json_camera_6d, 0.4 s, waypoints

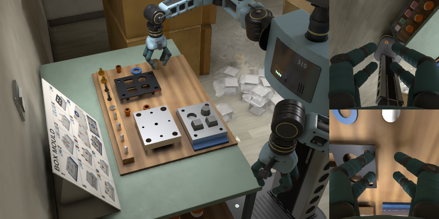R -30 -204 1591, 4 74 67, 94 -25 22, 31, tips 19 -24 131, 19 23 131, -19 23 131, -19 -23 131. L 274 182 950, 4 73 68, -77 -41 48, 22, tips 19 19 131, 19 -19 131, -19 -19 131, -19 18 131. Base. Camera 1037, -4 -73 -68
{"right": {"position": [-0.030, -0.204, 1.591], "rotation": [-0.335, -0.625, 0.705, 0.942, -0.253, 0.223], "gripper": 0.031, "thumb": [0.019, -0.024, 0.131], "index": [0.019, 0.023, 0.131], "middle": [-0.019, 0.023, 0.131], "ring": [-0.019, -0.023, 0.131]}, "left": {"position": [0.274, 0.182, 0.950], "rotation": [-0.634, 0.549, -0.546, -0.773, -0.410, 0.484], "gripper": 0.022, "thumb": [0.019, 0.019, 0.131], "index": [0.019, -0.019, 0.131], "middle": [-0.019, -0.019, 0.131], "ring": [-0.019, 0.018, 0.131]}, "base": [0.000, 0.000, 0.000]}

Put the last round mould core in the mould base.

{"right": {"position": [-0.047, -0.240, 1.663], "rotation": [-0.310, -0.640, 0.703, 0.950, -0.233, 0.207], "gripper": 0.031, "thumb": [0.019, -0.024, 0.131], "index": [0.019, 0.024, 0.131], "middle": [-0.019, 0.023, 0.131], "ring": [-0.019, -0.023, 0.131]}, "left": {"position": [0.274, 0.182, 0.950], "rotation": [-0.634, 0.549, -0.545, -0.772, -0.410, 0.485], "gripper": 0.022, "thumb": [0.019, 0.019, 0.132], "index": [0.019, -0.019, 0.131], "middle": [-0.019, -0.019, 0.131], "ring": [-0.019, 0.019, 0.131]}, "base": [0.000, 0.000, 0.000]}
